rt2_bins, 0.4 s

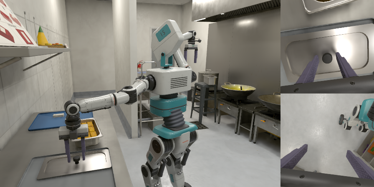R 233 -452 423, 0 0 -100, 0 100 0, 128. L -148 774 33, 1 0 -100, -33 -94 0, 56. Base. Camera -1007 977 555, 80 -55 -23, -56 -83 -1

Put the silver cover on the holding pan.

0 128 128 128 128 128 128 0 128 128 126 128 128 128 223 128 128 128
